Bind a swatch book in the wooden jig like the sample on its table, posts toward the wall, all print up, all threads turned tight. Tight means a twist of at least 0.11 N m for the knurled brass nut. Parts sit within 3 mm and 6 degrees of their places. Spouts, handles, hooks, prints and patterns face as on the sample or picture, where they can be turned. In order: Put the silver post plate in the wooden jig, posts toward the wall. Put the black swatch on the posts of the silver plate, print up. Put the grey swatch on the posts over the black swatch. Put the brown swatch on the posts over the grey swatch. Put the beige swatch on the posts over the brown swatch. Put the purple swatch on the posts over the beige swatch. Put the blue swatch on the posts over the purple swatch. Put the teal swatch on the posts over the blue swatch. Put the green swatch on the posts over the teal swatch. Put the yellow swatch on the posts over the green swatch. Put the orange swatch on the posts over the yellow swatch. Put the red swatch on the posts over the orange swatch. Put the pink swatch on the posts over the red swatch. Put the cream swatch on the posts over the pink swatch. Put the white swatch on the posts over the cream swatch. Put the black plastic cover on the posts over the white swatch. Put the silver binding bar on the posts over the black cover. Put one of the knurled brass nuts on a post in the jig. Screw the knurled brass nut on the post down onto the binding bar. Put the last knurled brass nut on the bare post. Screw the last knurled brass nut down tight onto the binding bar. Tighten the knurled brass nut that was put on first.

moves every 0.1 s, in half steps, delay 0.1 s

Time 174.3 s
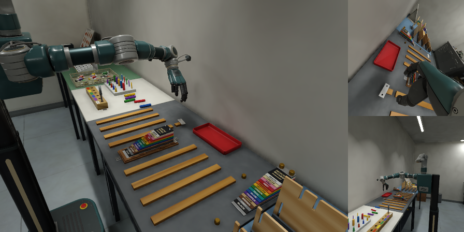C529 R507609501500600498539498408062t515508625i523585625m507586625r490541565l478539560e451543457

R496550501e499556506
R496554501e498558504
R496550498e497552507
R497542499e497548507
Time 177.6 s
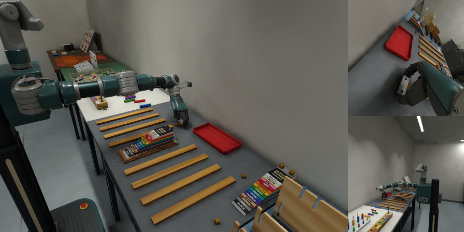C529 R510646502500600498539498408056t515510625i524581625m507581626r490541565l479539559e448578463

Ri500498500
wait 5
R494498499
hold
hold
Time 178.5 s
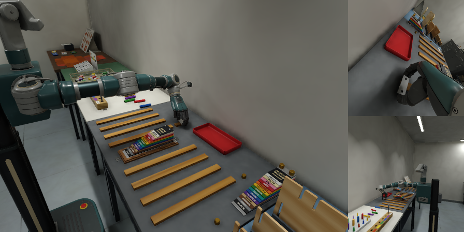C529 R510646502500600498539498408056t515511625i524581625m507581626r490541563l479539556e448578463

hold
R497496499
R497484499e495494511
R496470501e497478509
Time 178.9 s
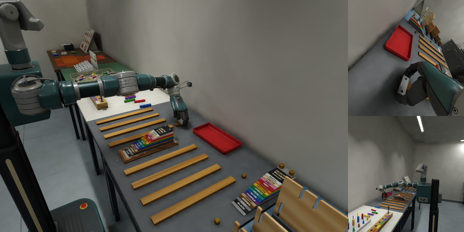C529 R510645502500600498539498408056t515511625i524581625m507581626r490541563l479539556e448578463

R494454499e496462508
R494446499e497456507
R496436498e496450505
R494442499e497454507
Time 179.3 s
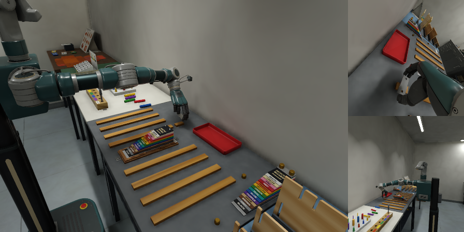C529 R510636502500600498539498408056t515511625i524581625m507581626r490541563l479539556e448570463

R496448498e497456507
R496452498e496460508
R497450499e496458508
R496452501e496460508
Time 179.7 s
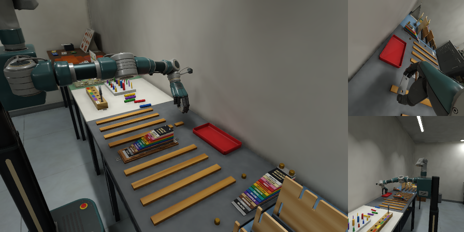C529 R510625502500600498539498408056t515511625i524581625m507581626r490541563l479539556e449560463

R494452499e496460508
R494460499e495464511
R496472498e495474511
R494488499
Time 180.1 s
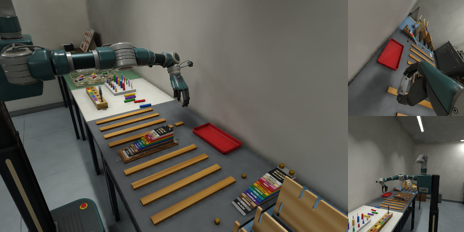C529 R510616502500600498539498408056t515511625i524581625m507581626r490541563l479539556e448550463

hold
Rt501503500m500498499r500500499l500501499
hold
hold
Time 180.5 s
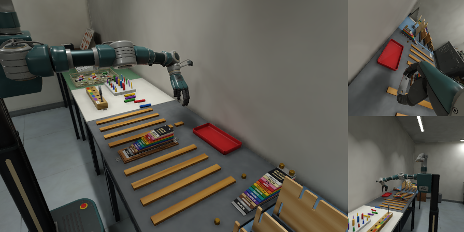C529 R510616502500600498539498408056t515511625i524581625m507581625r490541562l479540556e448548463

R488498486
R481502467
R469506439500498500500
R458508422500494500500
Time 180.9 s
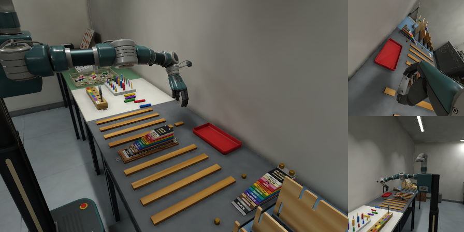C529 R508617498500600498539498408056t516510625i524581625m507581625r490541562l479540556e451546458

R449508409500492500500
R447510405500488500500
R445512402498486501500
R445514402498486501500
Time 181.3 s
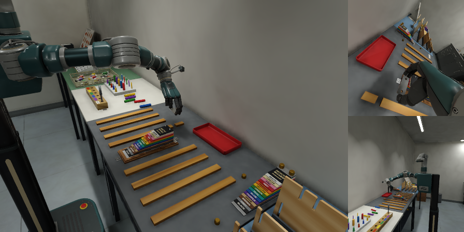C529 R499619479501600498546498411056t516510625i524581625m507581625r490541562l479540556e457540434

R450512406498490501500
R453514414499494503500
R463516433
R473518456
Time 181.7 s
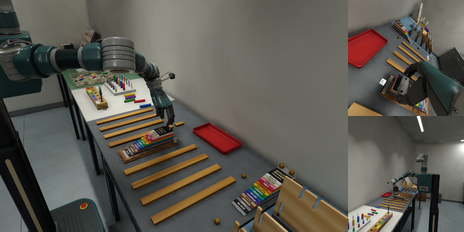C529 R489622460500600498551498414055t516510625i524581625m507581625r490541562l479540556e457538413

R487512480
R494506494
hold
hold
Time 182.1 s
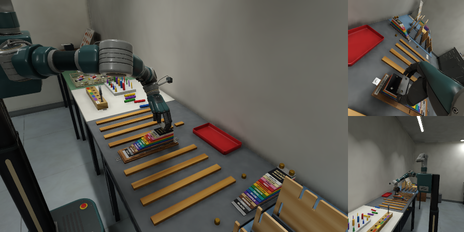C529 R487624456500600498551498414055t516510625i524581625m507581625r490541562l479540556e456539408

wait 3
Rt499504500
hold
hold
R498498501
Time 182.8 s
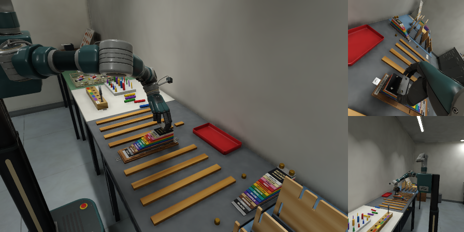C529 R487624456500600498551498414055t515511625i524581625m507581625r490541562l479540556e456539408

hold
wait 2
R511502509
R523504516
R525506520499498498500
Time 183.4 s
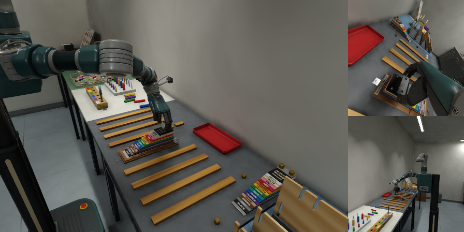C529 R488624457500600498551498414055t515511625i524581625m507581625r490541562l479540556e456539408

R519506514
R510506508
R501506502
R496506501
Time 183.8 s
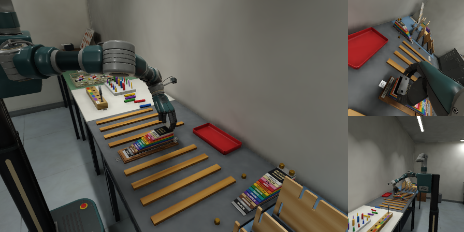C529 R493626460500600497552498415055t515511625i524581625m507581625r490541562l479540556e457540412

R496508501
R498512501
R498514501t501503500m500499500
Rt500501500i500499500
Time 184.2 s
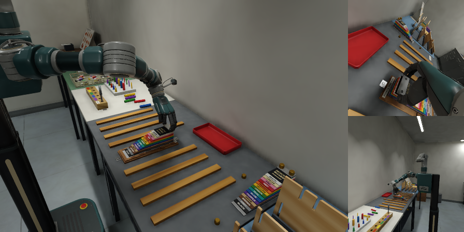C529 R493628460500600498552498415055t515511625i524581625m507581625r490541562l479540556e457541413

Rt500499500i500501500m500501500
Rt500499500i500502500m500502500
Rt500498500i500503500
Rt500498500m500502500
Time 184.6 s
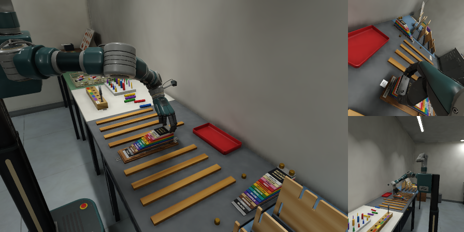C529 R493629460500600498552498414058t515510625i524582625m507582625r490541562l479540556e457542413

Rt500499500i500502500m500502500r500500501l500500501
R497500499m500502500r500500502l500500502
Ri500501500l500499503
Rr500500502
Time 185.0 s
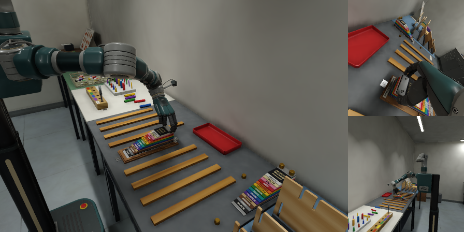C529 R493629460500600498552498415061t515508625i524585625m507584625r490541563l479540556e457542413

Rr500500502
R496494501l500500501
R496480501r500500502
R498462501
R498452501e497476492
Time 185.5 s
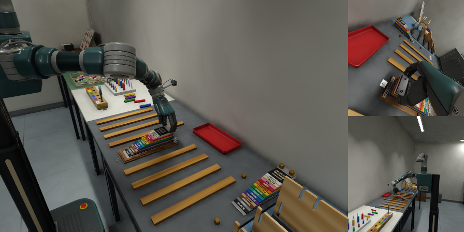C529 R493629460500600498552498415062t515508625i524585625m507585625r490540565l478539559e457541413

R497454502e496474491
R496470501e497484492
Re499494498
hold
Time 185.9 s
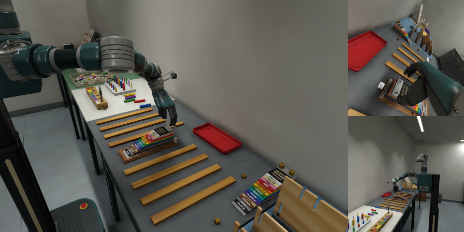C529 R493620460501600498552498414062t515508625i524585625m507585625r490540566l478539559e457537411

hold
hold
Rt500498500i499504501m499495499
Rt500492501i496510501m498479490
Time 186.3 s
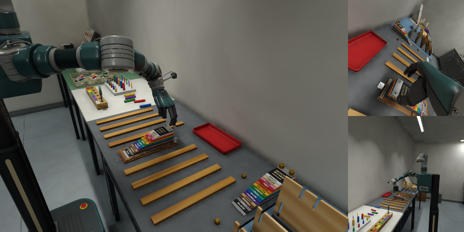C529 R493620460500600498552498414062t515508625i524585626m507585625r490540566l478539559e457537411

Rt501485499i494516499m499465472
Rt501483498i494515497m500467457
Rt500487498i495510498m503480465
Rm501493482
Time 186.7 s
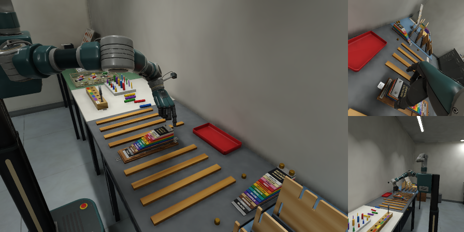C529 R493620460500600498552498415067t515492624i517603624m506547589r490540566l478539559e457537411

Rm500498493
Rm500500495
hold
hold
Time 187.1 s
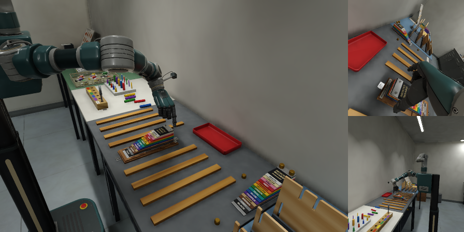C529 R493620460500600498552498415071t515488623i515605624m506543576r490540566l478539559e457537411

Rm500500499 B500495500
B500487500
R499498498 B500477500
B500469500
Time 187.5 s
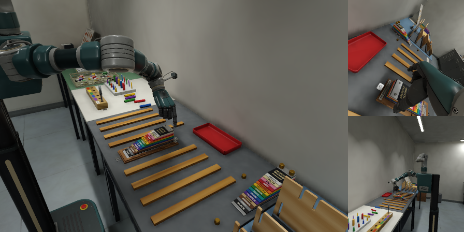C529 R494620458501600497552497415072t515488623i515605624m506543574r490540566l478539559e458537410

B500461500
B500455500
B500451500
B500449500
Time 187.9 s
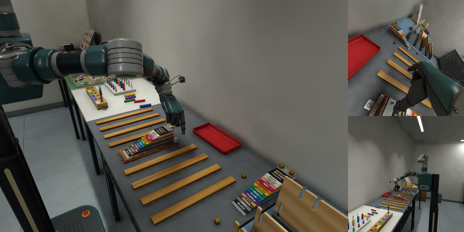C529 R503620443500600498552498414072t515488623i515605624m506543574r490540566l478539559e465537397

B500449500
B500450500
B500454500
B500458500
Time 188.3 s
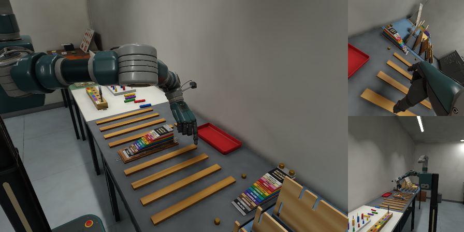C529 R513620428500600498552498414072t515488623i515605624m506543574r490540566l478539559e476537379

B500465500
B500472500
B500482500
B500491500
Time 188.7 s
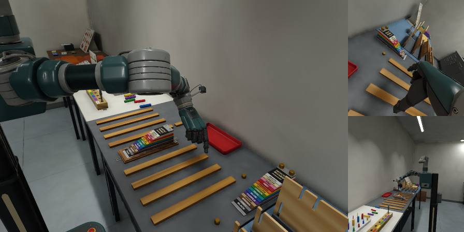C529 R521620414500600498552498415072t515488623i515605624m506543574r490540566l478539559e484537367

hold
hold
hold
hold
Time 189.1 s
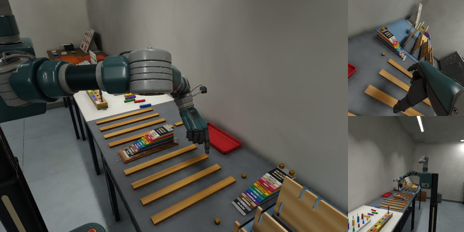C529 R521619414501600497552498415072t515488623i515605624m506543574r490540566l478539559e486537365

hold
hold
hold
hold
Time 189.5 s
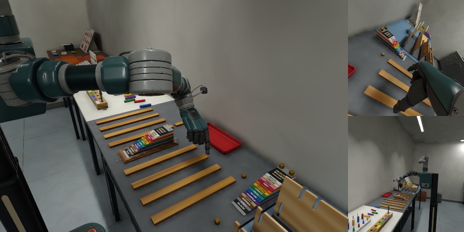C529 R522620413500600498552498414072t515488623i515605624m506543574r490540566l478539559e486537365

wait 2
R514498493t501511502i500489502
R534498487t501516502i500483502
R561498476500498500500t500515501i500484501
R579498471500492500500t500511500i500489500
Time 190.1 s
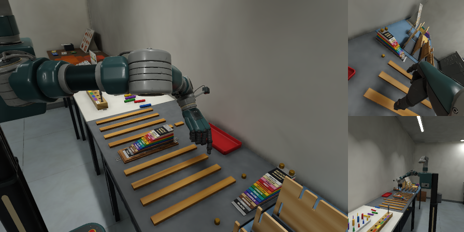C529 R525620412500600498552498415058t515497625i515595626m506543574r490540566l478539559e486537364

R593500467500486500500t500510500i500489500
R597502465501482497500t500513500i500488500
R595512466501478497500t500512500i500489500
R591524467501476497500t500510500i500488500
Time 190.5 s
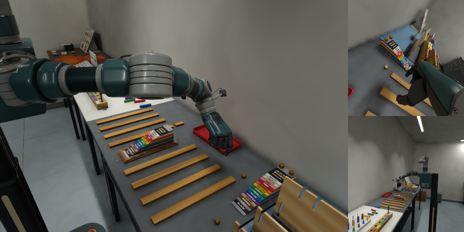C529 R543620406500600498559498419035t515511625i515580626m506543574r490540566l478539559e486539363

R579542471499478498500t500509500i500494500
R568556476499482498500t500508500i500494500
R545568485501488497500t500502499i500495499m500500499r500500499
R525570491501492497500t500501500i500498500m500501500r499500500
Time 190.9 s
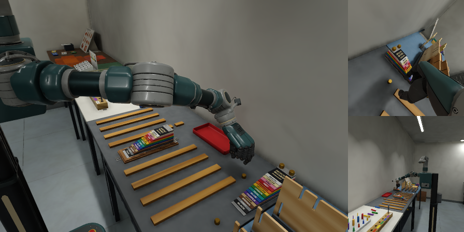C529 R561628400500600498570498428018t515523625i515570626m506543574r490540566l478539559e486545366

R508556497t500502499i500497499m500501500
R502536499t500504499i500497499m500500498r500500498l501500499
R498516501t500501500i500499500m500499500r501500500l501500500
Rt500502500i500498500m500499499r500500499l500500499
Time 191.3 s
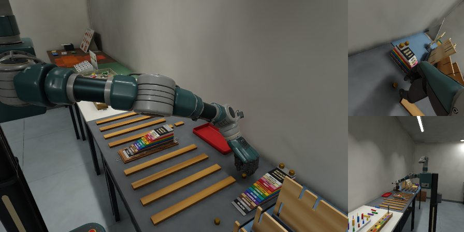C529 R565640398501600498572498431013t515526624i516565625m506544574r490540566l478539559e487553370

R496498501m500500498r500500498l500500498
Rt499500500i500502500m500500501r500500501l500500501
hold
hold
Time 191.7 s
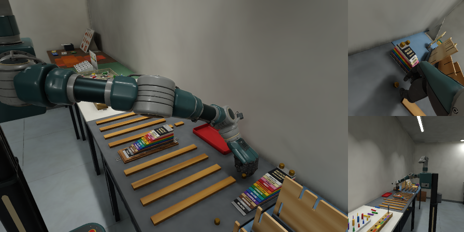C529 R565641398501600498572498431012t515527624i516565625m506543573r490540565l479539559e487554371

Rt500499500i499501500
hold
R497498502
R502504506
R505510511
R508516512501502502500
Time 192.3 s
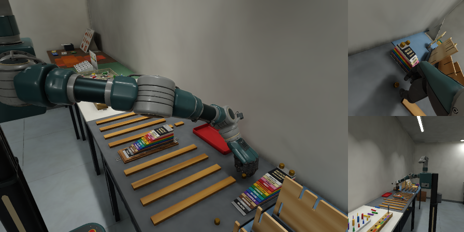C529 R565641399501600498572498431014t515526624i515567625m506543574r490540566l479539560e487554371

R505520511
R502520506500500500500
R498516504
hold
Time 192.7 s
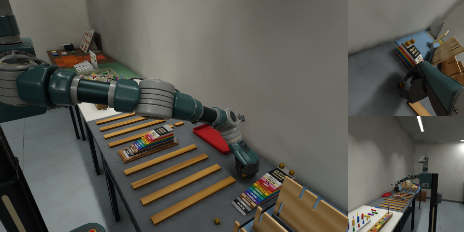C529 R567645401500600499572499430014t515526624i515567625m506543574r490540566l479539560e486558377

hold
hold
R497498499t500504500i500496500
hold
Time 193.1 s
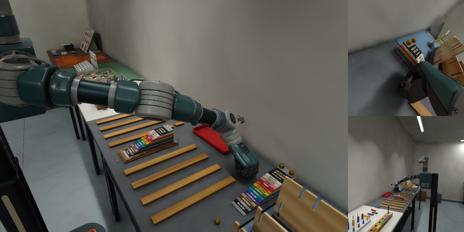C529 R567647401500600498572499431014t515526624i515567625m506543574r490540566l479539560e486559377

Rt500504500
Rt500503500i500496500
Rt500503500i500496500
Rt500503500
